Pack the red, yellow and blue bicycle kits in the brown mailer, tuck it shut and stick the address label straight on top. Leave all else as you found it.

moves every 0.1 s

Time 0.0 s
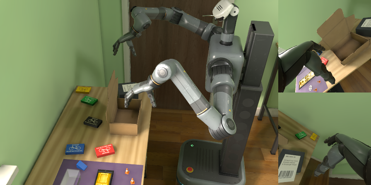C535 R478689618501600500403501523096t517487622i529606624m506607625r482607621e556656682 L500694503500600499598499478096t517513622i529394623m506393625r482393621e586706474

hold
R500498500 L500498500
R500494500e500494500 L500494500e500494500
R500488500e500488500 L500488500e500488500
R501482500e500482500 L501482501e500482500
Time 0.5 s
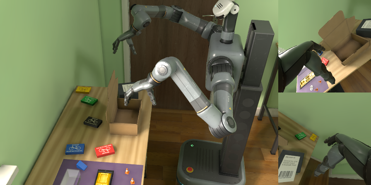C535 R478685618501600500403501523096t517487622i529606624m506607625r482607621e556653682 L500691503501600499597499478096t517513622i529394623m506393625r482393621e586703474

R501478500e500479500 L501478501e499479500
R500473500e500477499 L500473500e498476500
R500474500e500477499 L500474500e498476500
R500478500e500478500 L500478500e500478500
R500479501e500478500 L500478500e500478500
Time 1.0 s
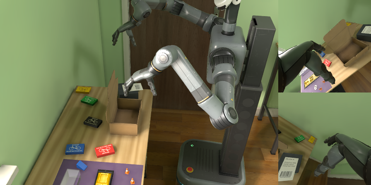C535 R478672618501600500403501523096t517487622i529606624m506607625r482607621e556641681 L500677503500600499597499478096t517513622i529394623m506393625r482393621e585691473

R500478501e500478500 L500478500e500478500
R501478500e500478500 L500478500e500478500
R501478500e500478500 L500479500e501479500
R500479500e500478500 L501479500e501479500
R500479500e500479500 L501479500e501479500
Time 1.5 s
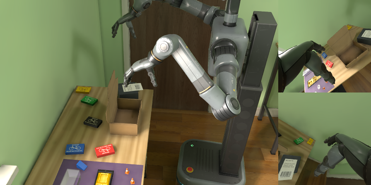C535 R478660618501600500403501523096t517487622i529606624m506607625r482607621e556629681 L501666503500600499597499478096t517513622i529394623m506393625r482393621e585679473

R500480500e500480500 L500480500e500479500
R500480500e500480500 L500480500e500480500
R500480500e500480500 L500480500e500480500
R500479500e500480500 L500479500e500480500
R500480500e500480500 L500480500e500480500
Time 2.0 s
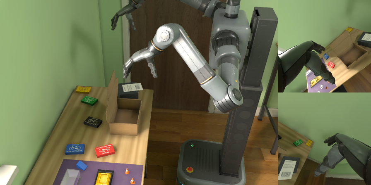C535 R478649618501600500403501523096t517487622i529606624m506607625r482607621e556618681 L500654503500600499597499478096t517513622i529394623m506393625r482393621e585668473

R500482500e500480501 L500481500e501481500
R500484500e500481501 L500484500e503482501
R500489501e500486501 L500489501e503487501
R501495500
hold
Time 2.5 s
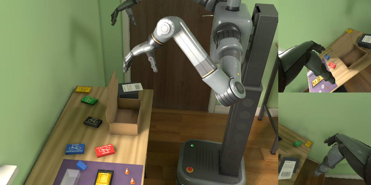C535 R478644618501600500403501523096t517487622i529606623m506607625r482607621e556610682 L500649503500600499597499478096t517513622i529394623m506393625r482393621e586660474

R500499500
hold
hold
hold
R501500499499500500500 L501499500
R501500497497500500500
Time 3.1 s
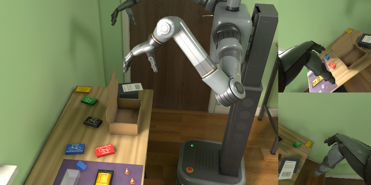C535 R478643617501600499403501523096t517487622i529606623m506607625r482607621e556610682 L500649503500600499597499478096t517513622i529394623m506393625r482393621e586660474

R503501494493501499500e502501504
R506501491489502498500e503500506
R509501488485502497500e504502509
R511499485481503496500e505504511
R514497482477504495500e507505514
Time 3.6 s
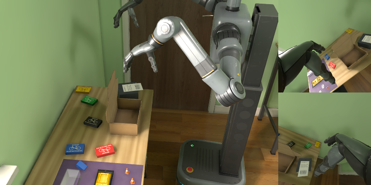C535 R482644610505596472404512526096t517487622i529606623m506607625r482607621e558611686 L501649503500600499597499478096t517513622i529394623m506393625r482393621e586661474

R516494480473506493500e508504515
R518490479469508491500e510504517
R519485479466510489500e511507519
R520479481463512485500e513508520
R519472484460514482500e514508520
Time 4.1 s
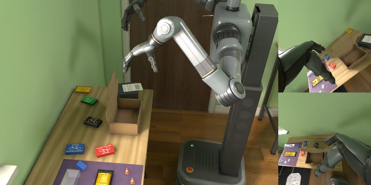C535 R492634597510560421415547525096t517487622i529606623m506607625r482607621e563614695 L501649503500600499597499478096t517513622i529394623m506393625r482393621e586660474

R517466489458516478500e516508521
R514460495456519474500e518507521
R508457504455520470500e520507521
R502457513453521466500e522508521
R494459523453523463500e524507521
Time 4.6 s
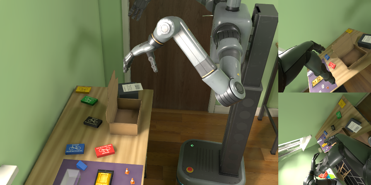C535 R496612596490489401452588495096t517487622i529606623m506607625r482607621e573618706 L501649503500600499597499478096t517513622i529394623m506393625r482393621e586661474

R488464534452524460500e525506519
R483470543451525458500e526506518
R479479551451525456500e527506517
R477487557450525455500e527504515
R478496560449526455500
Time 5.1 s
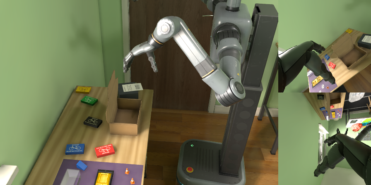C535 R483597625418456464504560420096t517487622i529606623m506607625r482607621e588620715 L501649503500600499597499478096t517513622i529394623m506393625r482393621e586661474

R482505561449527456500
R489513560449527458500
R497518555450527460500e524498507
R504524550451527462500e523498506
R511529543453528464500e521495504
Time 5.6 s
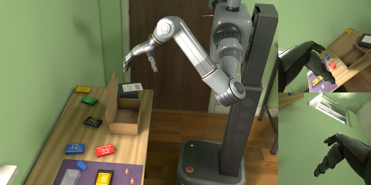C535 R480609657407526524469476408096t517487622i529606623m506607625r482607621e601618719 L501649503500600499597499478096t517513622i529394623m506393625r482393621e586661474

R518530536456528467500
R524532529459529469500
R528533523464528471500
R532531518468528474500
R533529514473527477500
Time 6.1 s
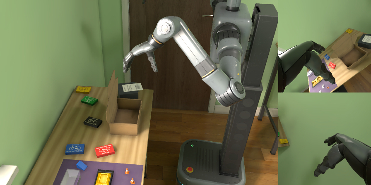C535 R496628671451585522415460466096t517487622i529606623m506607625r482607621e612614720 L501649503500600499597499478096t517513622i529394623m506393625r482393621e586660474

R534528510477525479500
R533525508481523481500
R530521506485521483500
R527517504489518485500
R523514503492515488500
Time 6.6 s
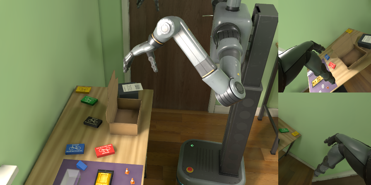C535 R514641673486599506402486512096t517487622i529606623m506607625r482607621e619612720 L501649503500600499597499478096t517513622i529394623m506393625r482393621e586660474

R518511502494511491500
R513507502496508494500
R508504501498505496500
hold
hold
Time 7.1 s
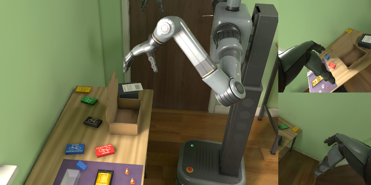C535 R519644674495600501403495523096t517487622i529606623m506607625r482607621e621611719 L501649503500600499597499478096t517513622i529394623m506393625r482393621e586660474

hold
hold
L498500511
L496500523
L493499534
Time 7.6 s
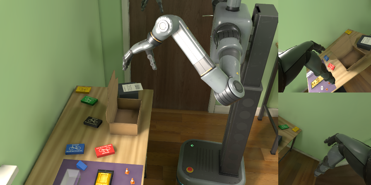C535 R519644674495600501403495523096t517487622i529606623m506607625r482607621e620611719 L499649510500600499598499478096t517513622i529394623m506393625r482393621e585659473

L492500541
L492500545
L492500545
L492499543
L492499540e486466500
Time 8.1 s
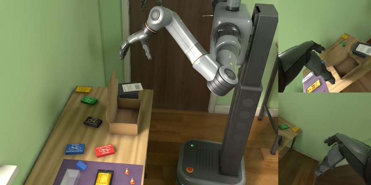C535 R519644674495600501403495523096t517487622i529606623m506607625r482607621e620611719 L495649533500600498598499478096t517513622i529394623m506393625r482393621e576647473

L494500531501500500500
L496500522
L498500511
hold
hold
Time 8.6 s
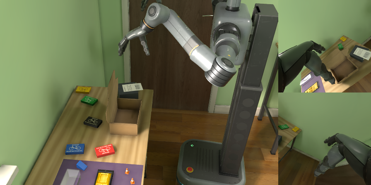C535 R519644674495600501403495523096t517487622i529606623m506607625r482607621e620611719 L493649541501600499598499478096t517513622i529394623m506393625r482393621e573637473

hold
B499500505
B498500514
B496500525
B494500536
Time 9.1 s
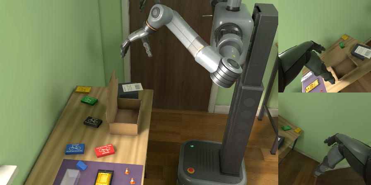C535 R517644670495600501402495519096t517487622i529606623m506607625r482607621e617611719 L496649537501600499598499481096t517513622i529394623m506393625r482393621e578637471

B493500545
R500499498 L502499498 B492500552
B490499559
R500500500 L500500500 B488499566
L501500499 B488499571
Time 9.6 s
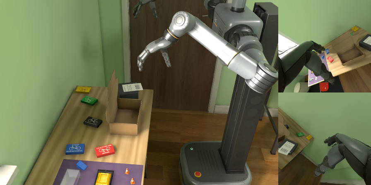C535 R508644642495600500400495497096t517487622i529606623m506607625r482607621e596611713 L518649507501600499600499504096t517513622i529394623m506393625r482393621e608637463

R502499499 B488499575
B487499579
B486499582
R500500500 B486499582
B487499581
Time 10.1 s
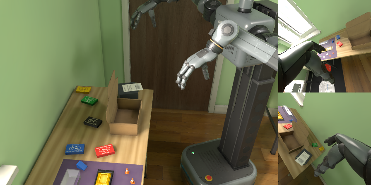C535 R506644604495600498406495467096t517487622i529606623m506607625r482607621e569611698 L555649478501600500594499533096t517513622i529394623m506393625r482393621e654638463

B487499580
B487499577
B488499572
B489499566
B490499560
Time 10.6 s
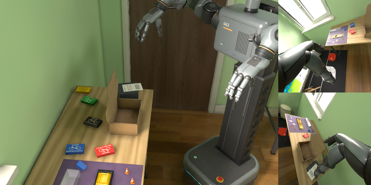C535 R514644570496600497418495443096t517487622i529606623m506607625r482607621e548611677 L595649462501600500582499558096t517513622i529394623m506393625r482393621e695638475

B491499552
R499500501 B492499544
L499500501 B494499535
R499500502 B496500525
L498500500 B498500515
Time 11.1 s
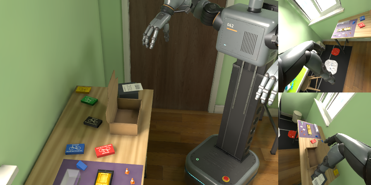C535 R521643555496600497426495433096t517487622i529606623m506607625r482607621e540611664 L616649459501600500573500568096t517513622i529394623m506393625r482393621e716638486

L497500500 B500500507
B506500504
B517500506
R498501499 B530500511
B542500516
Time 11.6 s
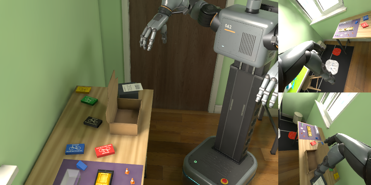C535 R516643547496600496428494431096t517487622i529606623m506607625r482607621e534611657 L614648453501600499572500570096t517513622i529394623m506393625r482393621e714637483

B551501520
B558501522
R500501498 B563501522
L501499500 B565501521
B563501522
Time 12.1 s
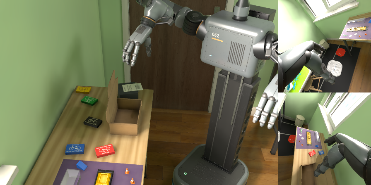C535 R497644512496600496434495425096t517487622i529606623m506607625r482607621e508611626 L601649426501600500566499575096t517513622i529394623m506393625r482393621e700637466

B560501521
R501499500 B554501519
B546501516
R502498503 B535501512
B524501507
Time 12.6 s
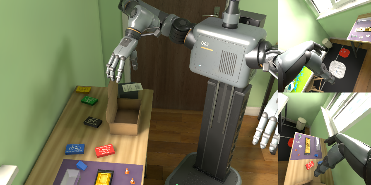C535 R485644486497600496438495422096t517487622i529606623m506607625r482607621e487611598 L594649406501600500561499579096t517513622i529394623m506393625r482393621e690637451

B511500502
L502498504 B503500496
B502500487
R501499502 B505500476
L497501499 B509500466
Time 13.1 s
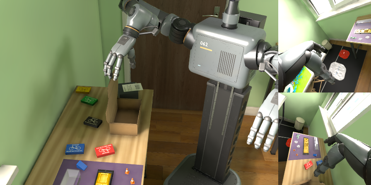C535 R481643489496600496435494424096t517487622i529606623m506607625r482607621e486611598 L587648405500600500564500577096t517513622i529394623m506393625r482393621e685637445

R496503498 B511500458
B514500450
R499500501 B516500443
B518499437
R500499501 B519499431
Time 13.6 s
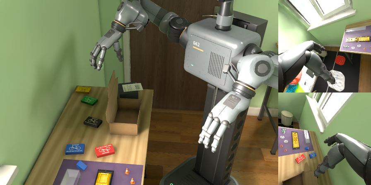C535 R465643508496600497421495439096t517487622i529606623m506607625r482607621e492611614 L552649405501600500579500562096t517513622i529394623m506393625r482393621e658637426

R499500501 L498500500 B520499425
B521499422
B522498419
B523498417
B523498417
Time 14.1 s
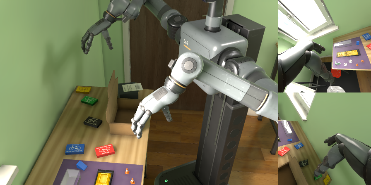C535 R451644543495600498407495464096t517487622i529606623m506607625r482607621e508611635 L503649418501600500593499536096t517513622i529394623m506393625r482393621e612636407

B523498419
B522498421
B521498425
B519498430
B518499436
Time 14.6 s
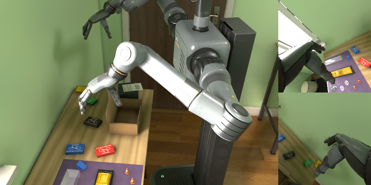C535 R447644575495600500401495490096t517487622i529606623m506607625r482607621e529611651 L465649441501600499599499511096t517513622i529394623m506393625r482393621e563636403

B516499442
R501500499 B515499449
L501500499 B512499456
B510499465
R501499499 L502500499 B507499475
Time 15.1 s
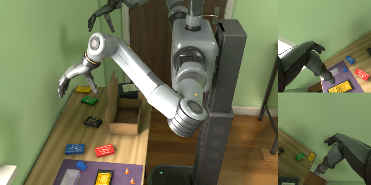C535 R450644599495600501401495509096t517487622i529606623m506607625r482607621e544611657 L442649464501600499600499492096t517513622i529394623m506393625r482393621e532636407

R501499499 B504499485
R500499498 L502499498 B501499494
hold
hold
L500500500
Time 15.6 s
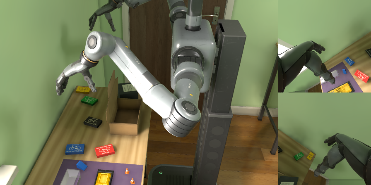C535 R450643600495600501401495511096t517487622i529606623m506607625r482607621e545611658 L441649465501600499599499490096t517513622i529394623m506393625r482393621e528637408

hold
hold
hold
hold
L501511501499505499500t500499500r500501500 B500500500
L501524502498510497500t500498501i500502501m500503500r500503500
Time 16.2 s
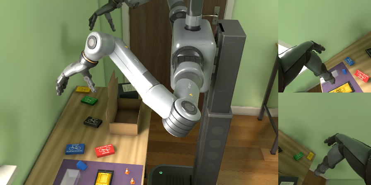C535 R450644600495600501401495511096t517487622i529606623m506607625r482607621e545611658 L441650466501600499599499487096t517512622i529394623m506393625r482393621e528638408

L502538504496515495500t500495501i500503501m500502500
L503549505495520493500t500496501i500502501m500502500r500502500
L503557506495523492500t500496501i500503501r500503500
L503560506494525492500t500497501i500504501m500503500
L504561506494525492500i500504500m500505500r500504500
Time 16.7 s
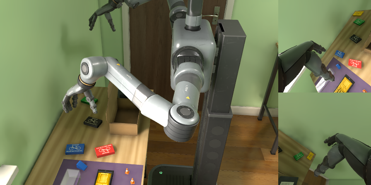C535 R450644600495600501401495511096t517487622i529606623m506607625r482607621e545611658 L443677468512598487586483452092t517507624i528400625m506396625r482398621e528642408

L504561507494525492500t500496500i500503499m500505500r500505500
L504560507495525492500m500505500r500505500
L505561508495525493500t500496499m500505500r500505500
L507560510497523495500i500502499m500505500
L510558513501521497500t500490501i500506501r500503500
